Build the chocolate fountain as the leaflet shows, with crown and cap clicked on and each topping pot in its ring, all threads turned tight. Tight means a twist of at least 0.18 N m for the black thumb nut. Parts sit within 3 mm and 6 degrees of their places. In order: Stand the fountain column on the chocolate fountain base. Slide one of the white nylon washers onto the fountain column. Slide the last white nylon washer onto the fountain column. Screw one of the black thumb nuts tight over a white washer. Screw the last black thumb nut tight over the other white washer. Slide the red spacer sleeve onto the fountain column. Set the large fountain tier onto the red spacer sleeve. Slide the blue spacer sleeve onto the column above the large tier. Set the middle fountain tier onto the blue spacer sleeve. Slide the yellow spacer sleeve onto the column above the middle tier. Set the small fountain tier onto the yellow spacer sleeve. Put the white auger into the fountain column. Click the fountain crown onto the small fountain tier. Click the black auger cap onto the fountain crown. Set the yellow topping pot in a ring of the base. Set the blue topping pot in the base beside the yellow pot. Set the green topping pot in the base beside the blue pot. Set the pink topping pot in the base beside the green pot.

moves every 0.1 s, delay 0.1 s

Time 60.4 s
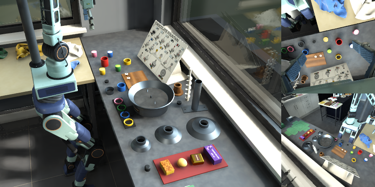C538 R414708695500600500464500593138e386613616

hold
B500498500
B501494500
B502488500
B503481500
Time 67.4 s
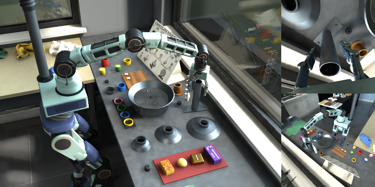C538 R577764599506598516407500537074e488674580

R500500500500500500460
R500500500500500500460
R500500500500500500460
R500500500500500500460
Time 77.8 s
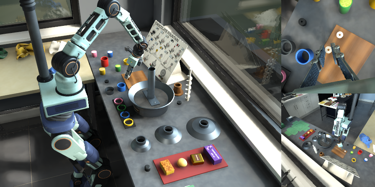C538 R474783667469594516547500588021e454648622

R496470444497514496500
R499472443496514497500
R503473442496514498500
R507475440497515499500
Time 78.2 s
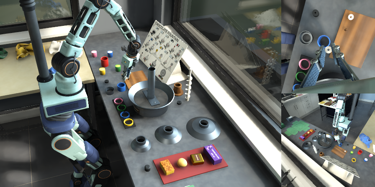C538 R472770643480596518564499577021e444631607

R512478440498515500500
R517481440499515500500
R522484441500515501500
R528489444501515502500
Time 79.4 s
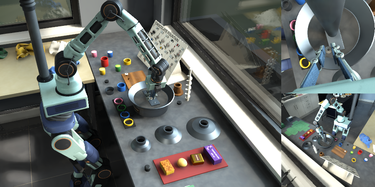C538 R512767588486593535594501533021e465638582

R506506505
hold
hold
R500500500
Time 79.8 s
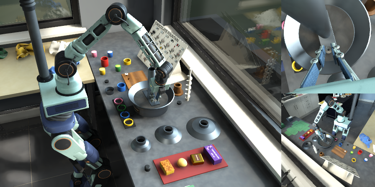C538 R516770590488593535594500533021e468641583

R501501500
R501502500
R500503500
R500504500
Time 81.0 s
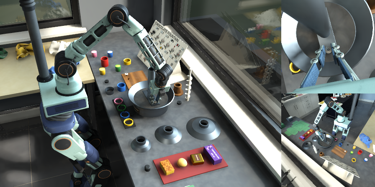C538 R516774590488593536594500533021e470643582

hold
hold
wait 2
R500500501500500500523
hold
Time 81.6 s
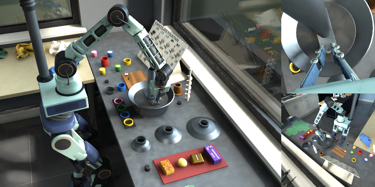C538 R516774590488593535594500533021e470643582

hold
hold
hold
hold
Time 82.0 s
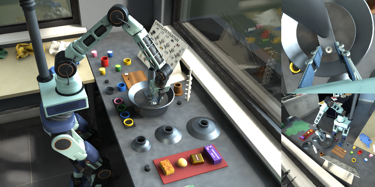C538 R516774590488593535594500533044e470643583

R500499499
R502489496
R506476492500499500500
R514469496500495500500
R521469504499490500500
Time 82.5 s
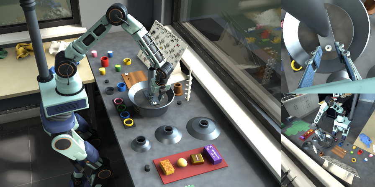C538 R517769589488593535594500534044e468641582

R526475520499483500500
R529479535499476500500
R522485548499472500500
R512491555499471499500
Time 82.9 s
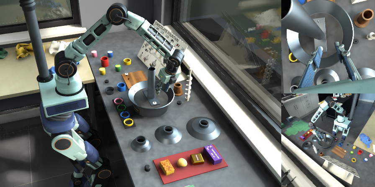C538 R527757596480593530583500555044e470644586

R498495560500471499500
R488499559501473500500
R478502558501475501500
R471504556501476500500
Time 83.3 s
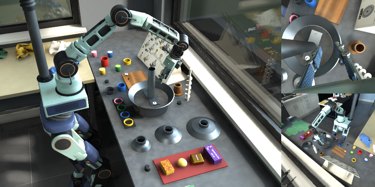C538 R528754621470593519553500585044e471650598

R465506553501478500500
R463508549500480501500
R460510548500480501500
R458512547501481501500
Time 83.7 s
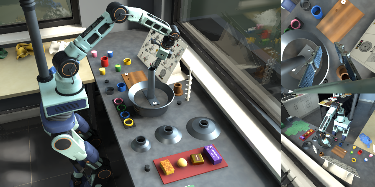C538 R513757644465593507521500598044e466651610

R456514545501481501500e483505529
R456518543500481501500
R456521543500481501500
R458524540500481501500
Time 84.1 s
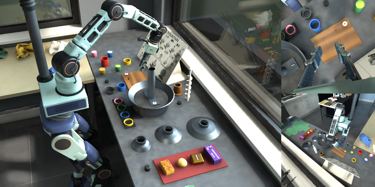C538 R494763663463593497492500600044e459654622

R462527538501480500500
R466530536501480500500
R475527527500483500500
R486520517500488500500
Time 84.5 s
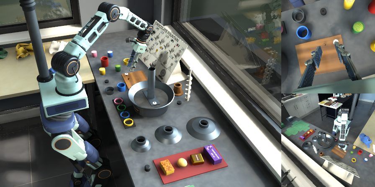C538 R477775680465593486462500593044e453663635

R494510509501494499500
hold
R500500500501500500500
hold
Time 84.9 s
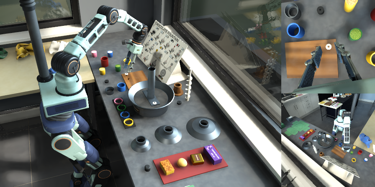C538 R473780685468593482452501588044e451668639

R500501500
R498509498
R496518497
R495521497
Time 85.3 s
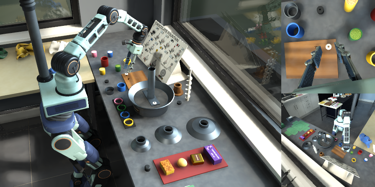C538 R473782684467593482452500588044e452668639

R496517498
R498510499
hold
hold
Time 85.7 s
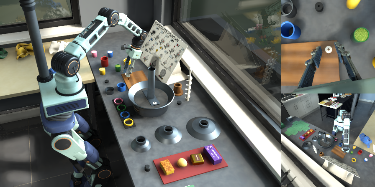C538 R471789684467593482452500588044e452672640

hold
R500500500500500500473
hold
hold
hold
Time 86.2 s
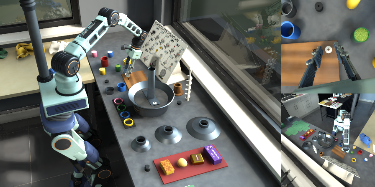C538 R471789684467593482452500588034e452671640

hold
hold
R500498500500500500496
R500494500
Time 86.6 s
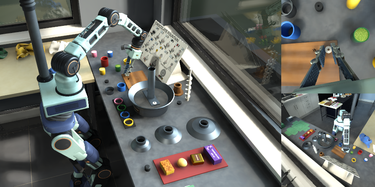C538 R471789684467593482452500588021e452672640

R501488499
R502482496500499500500
R506475488500496499500
R512467476501492499500
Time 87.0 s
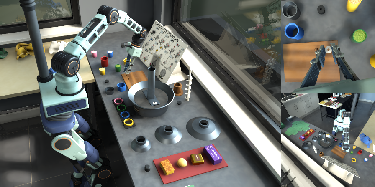C538 R472783682468593482451500587021e452668639

R519463466501488499500
R522466458500486499500
R524472454500484499500
R526477451500482500500
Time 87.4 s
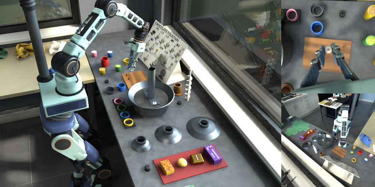C538 R480768667474594478436500577021e451654630

R528482449499482500500
R528487448499481500500
R527493449499481500500
R528499448499481500500
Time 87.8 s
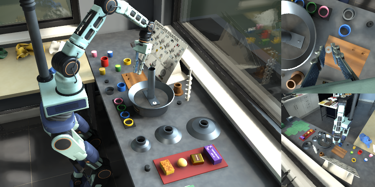C538 R494761642482594472415500553021e453643617

R526506450498482501500
R524514454498484501500
R519519463498487500500
R512519474498491500500
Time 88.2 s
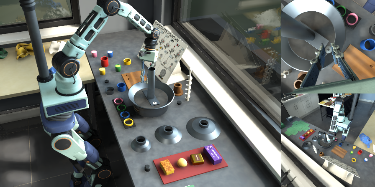C538 R503765624487593466406499533021e456642612

R506514486498495500500
R502507495
hold
hold
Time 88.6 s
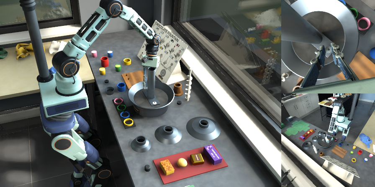C538 R506770619490593464404500527021e460645611

hold
R500500500
R500501500
R500502500
R500504500
R500504500
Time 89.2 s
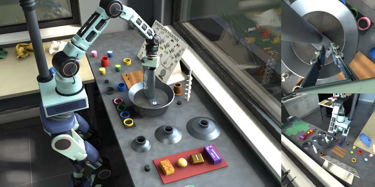C538 R506770619490593464404500527021e460645611

R500504500e499502504
R500505500
R500505499
R500505499
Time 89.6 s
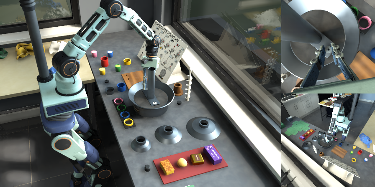C538 R506772619490593464404500527021e460646613

R500505500
R500505500
R500500500
hold
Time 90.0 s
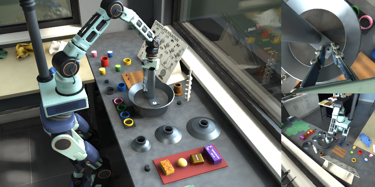C538 R506774618490593464404500527021e460647613

hold
hold
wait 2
R500500500500500500527
hold
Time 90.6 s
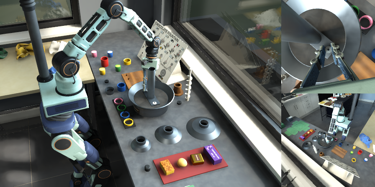C538 R506774618490593464404500527021e460647613

hold
hold
hold
R500493504
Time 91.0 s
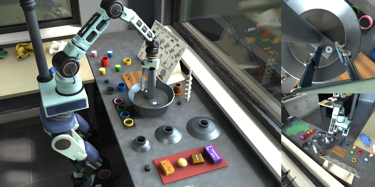C538 R506774618490593464404500527048e460647613

R501481509500499500500
R497474515500497500500
R489474521499494500500
R475480529498489500500
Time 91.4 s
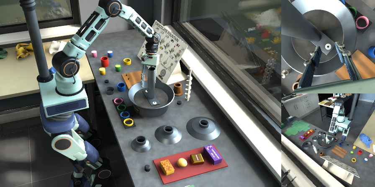C538 R505767622491593464403500525048e457644613

R462487536498485500500
R454494538498482501500
R452499537498481501500
R451504536498481500500
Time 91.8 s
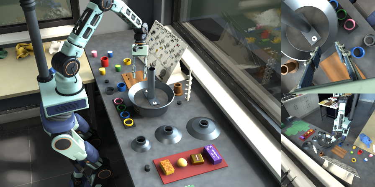C538 R490761636499592460400500504048e446638617

R449508535499480500500
R449511534499481500500
R450512532500481501500
R450515531500481501500
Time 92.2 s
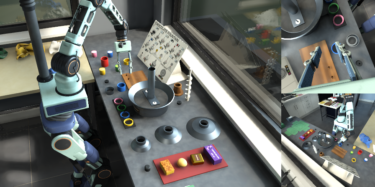C538 R466765653513591460404501471048e432638627

R451518529500482501500
R452523528500482500500
R458526524501484500500
R466525518501487501500
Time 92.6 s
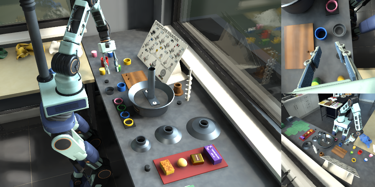C538 R447772664522591464414500449048e425641634

R478521512500491500500
R490514506500495500500
R496507502
hold
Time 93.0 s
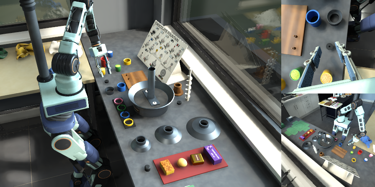C538 R436781669527590467423500437048e419647641

hold
R502511498
R503522495
R503525494
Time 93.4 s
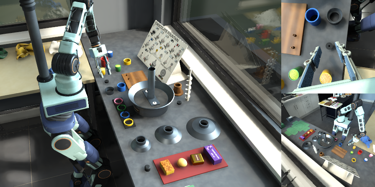C538 R436783669527591468423500437048e419648642

R502520495
R502511497
hold
R500500500
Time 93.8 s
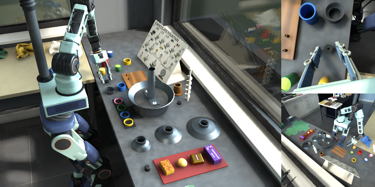C538 R437791667527591467423500437048e420653645

hold
R500500500500500500460
R500500500500500500460
R500500500500500500460
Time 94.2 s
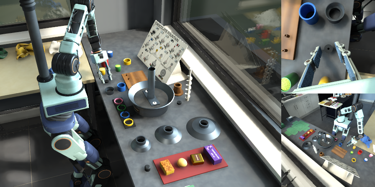C538 R437791667527591467423500437042e420653645

R500500500500500500463
hold
hold
R500499500
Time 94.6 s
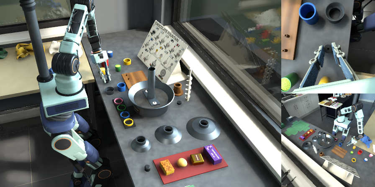C538 R437791667527591467423500437025e420653645

R504491497500499500500
R510481493500498500500
R522470485500496501500
R533463477500494501500
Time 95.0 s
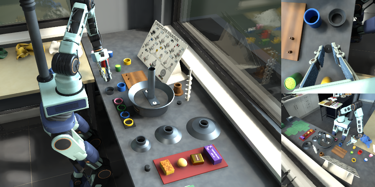C538 R441786665527591468424500435025e421650642

R540461472501492501500
R545463469502490502500
R547468466502489502500
R549473464501488502500
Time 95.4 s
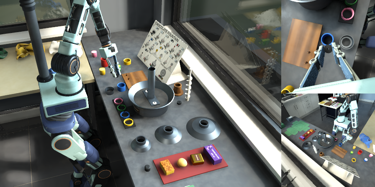C538 R459770653529592475434500425025e427634626

R550478463501487502500
R551483463501486503500
R551489462501485502500
R552495461500485501500
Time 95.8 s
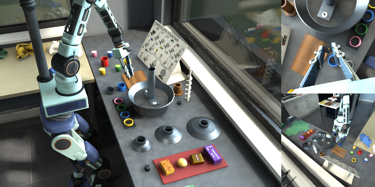C538 R481761637529594483450500413025e432625607

R550504462499485498500
R545512465498486495500
R530515475498489494500e506507511
R518515484498492493500e500508521
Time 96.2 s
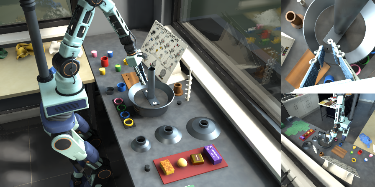C538 R501764621535593488469500405025e439625599

R508509494e498506517
hold
hold
hold
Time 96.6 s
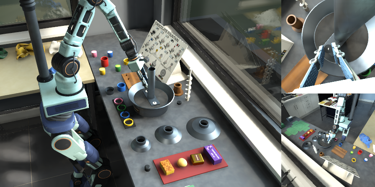C538 R504767619540591489474500403025e439627605

hold
R499501500
R499502499
R499503499
R500504500
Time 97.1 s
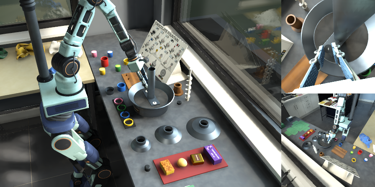C538 R504767618541591489474500404025e439627605

R500505500
R500504500
R500504500
R500504500
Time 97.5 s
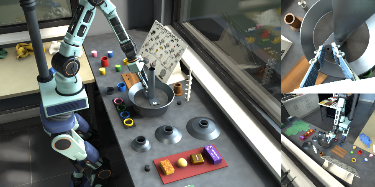C538 R504769618540591489474500404025e440628607

R500505500
R500505500
R500504500
R500504500
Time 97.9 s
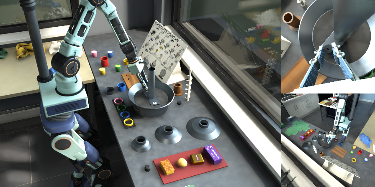C538 R504771619541591489474500404025e440630609

R500500500
hold
hold
hold
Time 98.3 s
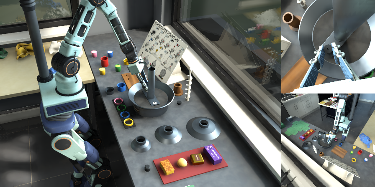C538 R504771619540591489474500404025e440630609

hold
hold
R501500500500511500500
R501501501500522500500
R501501501500527499500
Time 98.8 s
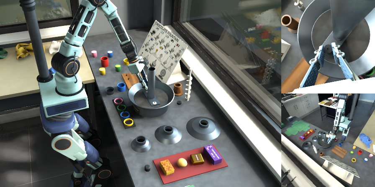C538 R504771619539591484463500407025e441630609

R501501501500527499500
R501501501500527499500
R501501501500525499500
R500501500500516499500
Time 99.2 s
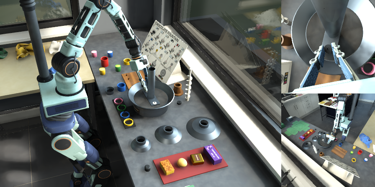C538 R505771619529591470429500429024e446634611

R500501500
hold
hold
R500501500500500500510
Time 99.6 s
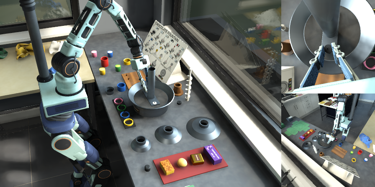C538 R505771619527591468423500436024e447636612

R500501500500500500505
hold
hold
R501501501
R503502503
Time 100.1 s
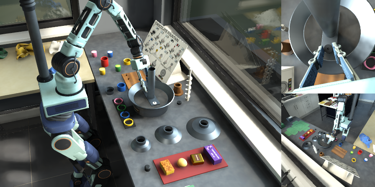C538 R505772619527591468423500436029e447636612

R501502507
R494502513
R489501514
R488500506
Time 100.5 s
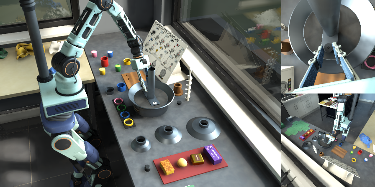C538 R504772621526590467423499436030e448637614

R497499491
R511500478
R518500477
R515500489
